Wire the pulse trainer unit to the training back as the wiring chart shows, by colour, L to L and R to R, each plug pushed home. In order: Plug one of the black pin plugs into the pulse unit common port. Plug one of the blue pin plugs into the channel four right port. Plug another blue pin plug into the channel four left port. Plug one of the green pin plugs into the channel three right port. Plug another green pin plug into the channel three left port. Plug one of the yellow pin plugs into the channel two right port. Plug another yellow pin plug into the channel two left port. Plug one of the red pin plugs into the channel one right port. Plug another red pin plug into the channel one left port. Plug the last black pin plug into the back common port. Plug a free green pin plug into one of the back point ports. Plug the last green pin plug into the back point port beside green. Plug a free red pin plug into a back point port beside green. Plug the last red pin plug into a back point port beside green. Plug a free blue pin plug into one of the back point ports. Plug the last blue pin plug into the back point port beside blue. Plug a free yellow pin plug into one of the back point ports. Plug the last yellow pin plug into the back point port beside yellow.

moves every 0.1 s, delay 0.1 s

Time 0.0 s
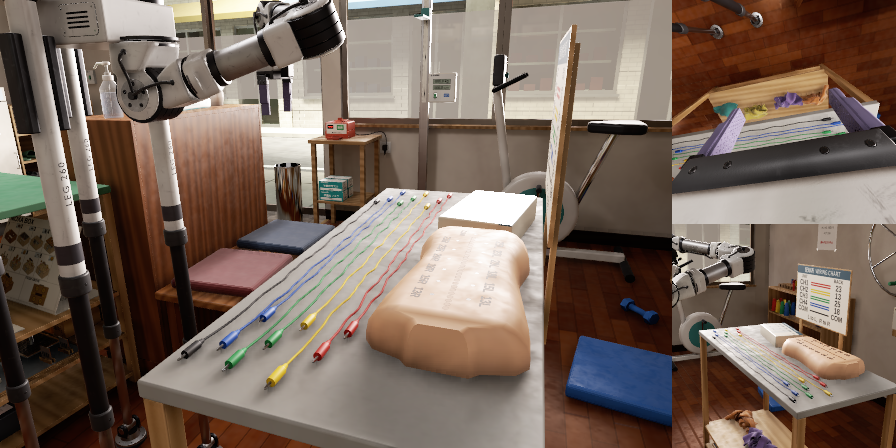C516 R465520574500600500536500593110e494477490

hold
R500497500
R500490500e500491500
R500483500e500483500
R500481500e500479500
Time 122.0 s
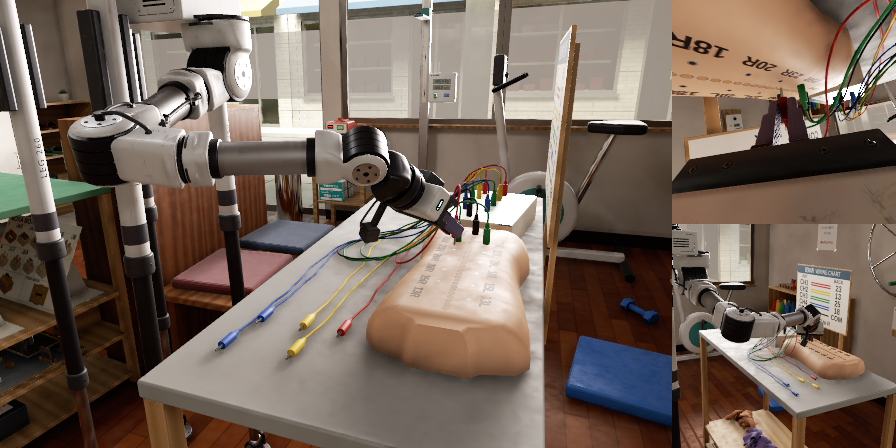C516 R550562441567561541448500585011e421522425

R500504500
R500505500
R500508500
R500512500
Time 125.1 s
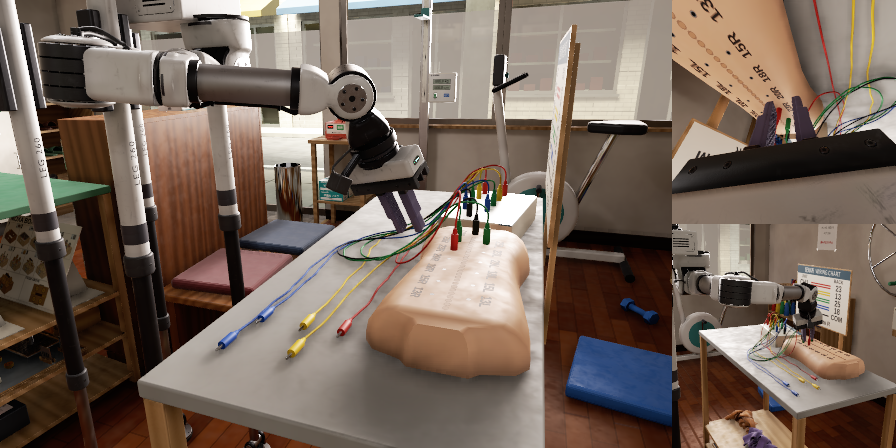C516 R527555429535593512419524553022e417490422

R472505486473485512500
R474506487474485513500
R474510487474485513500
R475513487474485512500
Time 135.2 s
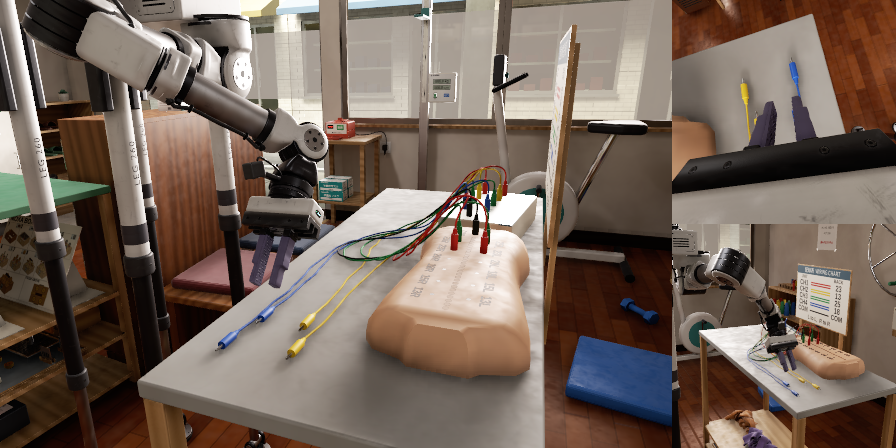C516 R471571410474571435408501539022e416479424

R494505499498499502500
hold
hold
R496502491500500500497
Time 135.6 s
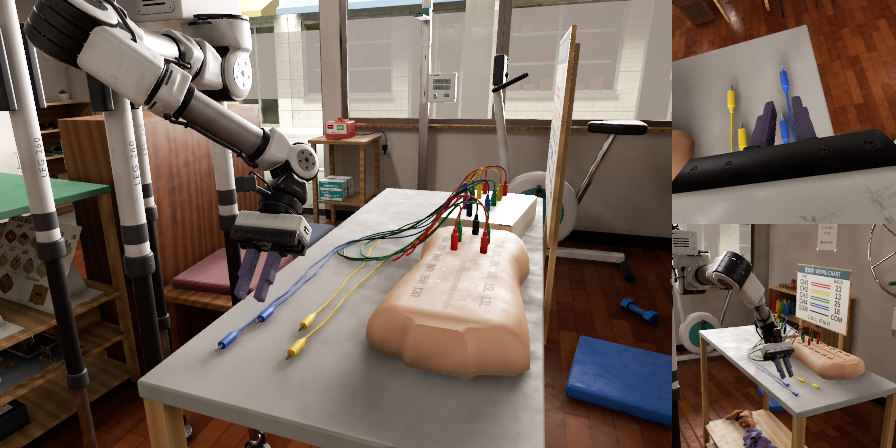C516 R468573409473568432407500537022e416480423

R491505480
R487509471
R486512470
R489515477
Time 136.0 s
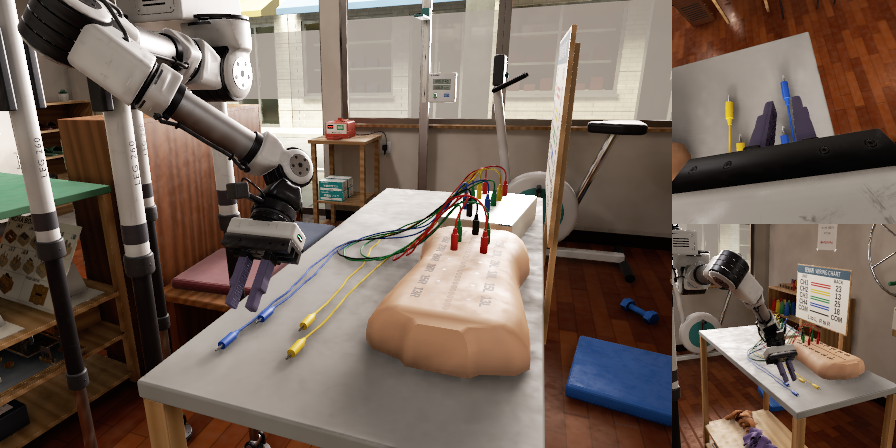C516 R465575401472568432407500538022e412480425

R494515486
R498513495
R500510499
R500506500
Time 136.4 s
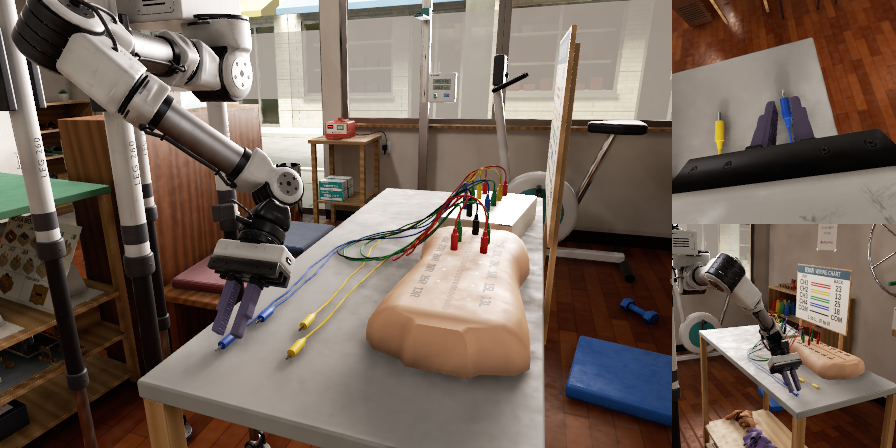C516 R462581396472568432407500537019e411483425

R500503500500501500500
hold
R500501500501500500481
hold
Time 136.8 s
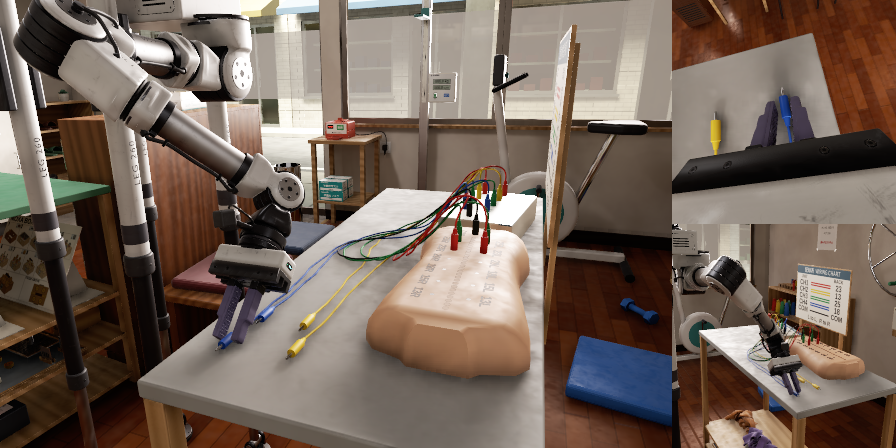C516 R462582396472568432408500538019e411484425

hold
hold
hold
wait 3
R503488500502501497500
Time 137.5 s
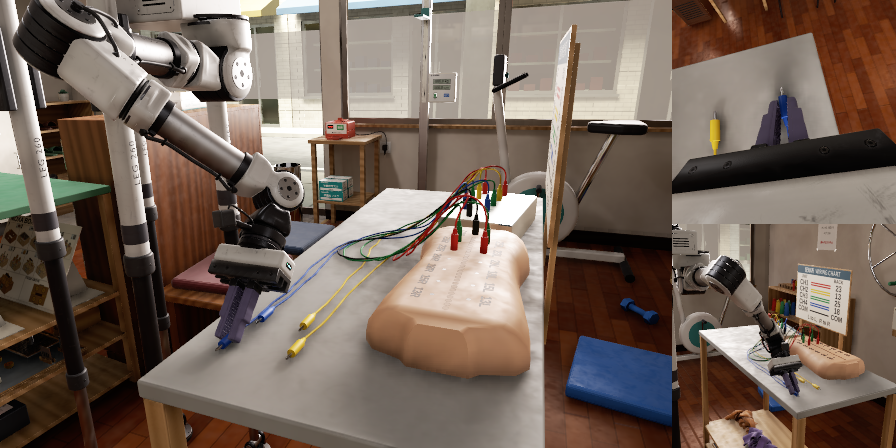C516 R462582396472568433407499538011e411483425

R507474501505502495500e492475508
R513458503511505490500e480468516
R519450505517507486500e468476522
R531451507521509483500e471488518
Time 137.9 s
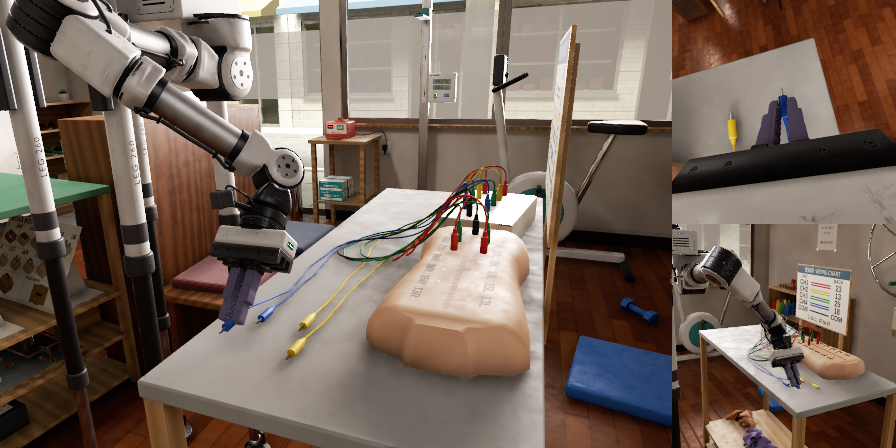C516 R466570397476577441409504542011e403474430

R542459510524509481500
R552473514525509480500
R557485515525509479500
R558493516525510479500
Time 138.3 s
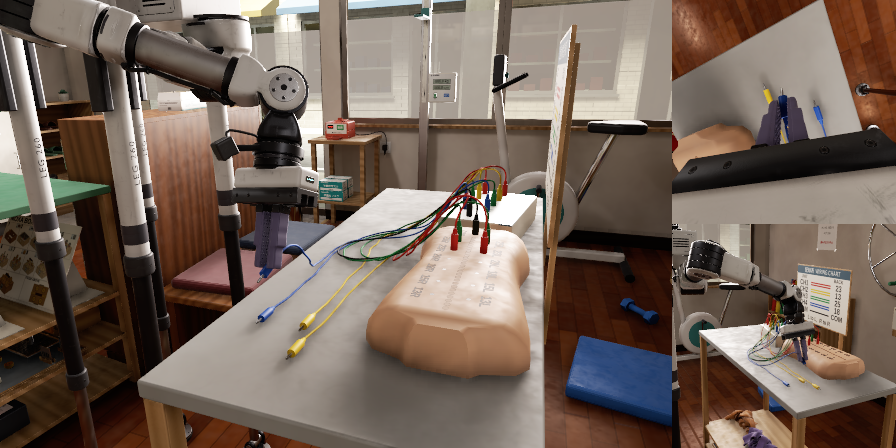C516 R483556402494596472418511555011e401476431

R558497515525510479500
R558498516525510479500
R558499516525510479500
R560499517525510479500
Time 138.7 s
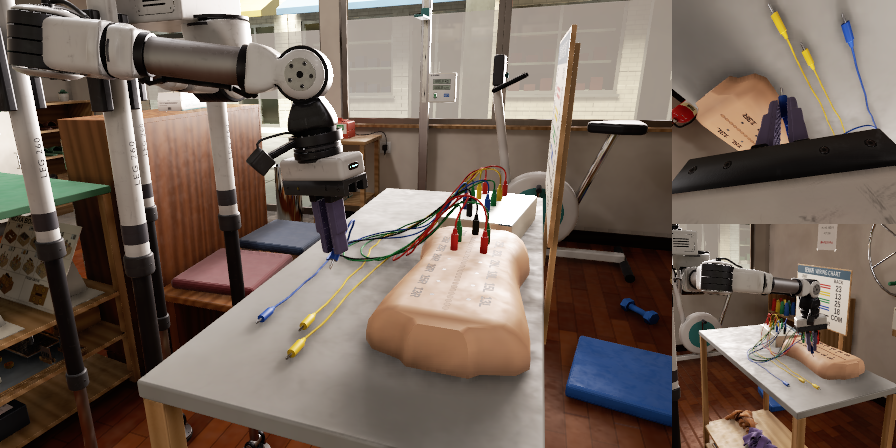C516 R509554409524597508431511572011e407491426

R562500517525509479500
R563504520524509480500
R559508521522508482500
R546512519515506487500
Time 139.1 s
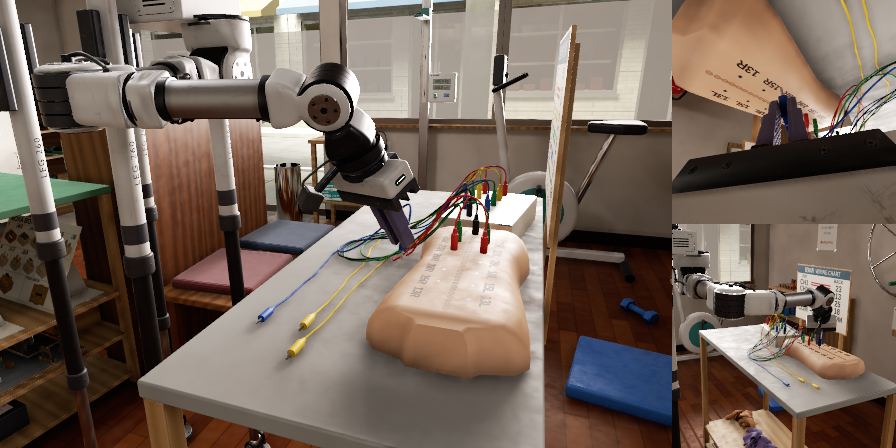C516 R531555415548582531442504581011e417510423

R531513515509504492500
R515509509
R505504504501501498500
hold
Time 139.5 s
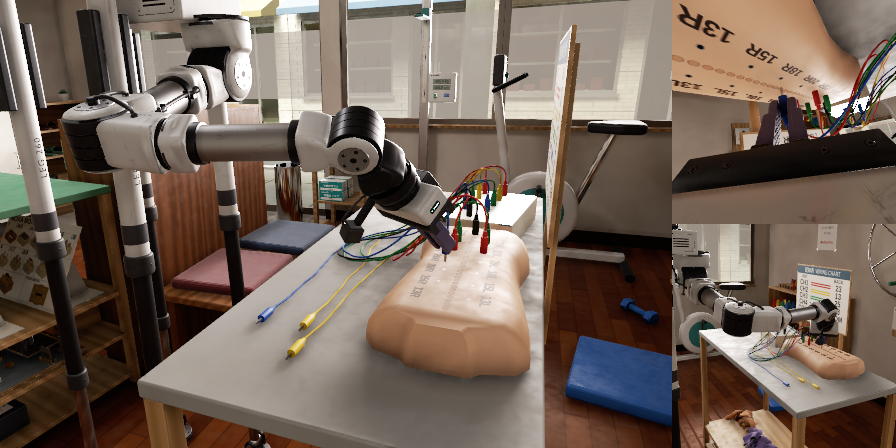C516 R542559420558573537446500584011e421516423

hold
hold
hold
hold
R499504500
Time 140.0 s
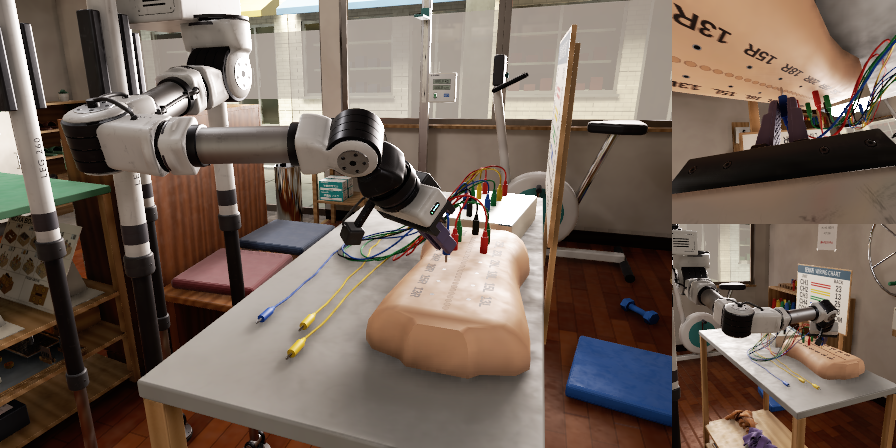C516 R542559420558572537446500584011e421517423

R498507500501500500500e500508502
R499508500
R500505500
R500504500
